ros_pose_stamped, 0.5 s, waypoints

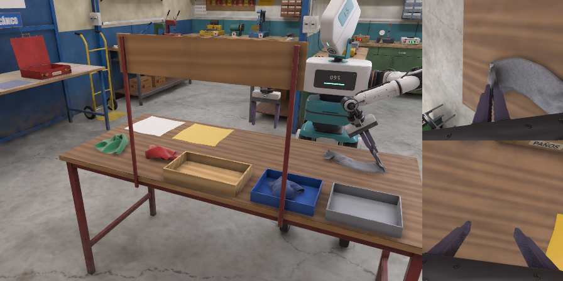R 434 -286 953, 0 0 -100, -4 -100 0, 102. L 401 224 884, -13 53 -84, 23 -80 -55, 5. Base. Camera 1971 86 1523, -85 -36 -39, -39 92 0
right_pose: {position: {x: 0.4336, y: -0.2859, z: 0.9531}, orientation: {x: 1.000, y: -0.018, z: 0.000, w: 0.002}}
right_gripper: {position: 0.1017}
left_pose: {position: {x: 0.4008, y: 0.2244, z: 0.8842}, orientation: {x: -0.949, y: -0.131, z: 0.031, w: 0.284}}
left_gripper: {position: 0.0052}
base: {forward: 0.0000, left: 0.0000, turn_left: 0.000}

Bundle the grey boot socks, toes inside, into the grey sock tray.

right_pose: {position: {x: 0.4337, y: -0.2859, z: 0.9530}, orientation: {x: 1.000, y: -0.018, z: 0.000, w: 0.001}}
left_pose: {position: {x: 0.4115, y: 0.1933, z: 0.8611}, orientation: {x: -0.926, y: -0.113, z: 0.040, w: 0.359}}
left_gripper: {position: 0.0044}
base: {forward: 0.0001, left: 0.0000, turn_left: 0.000}
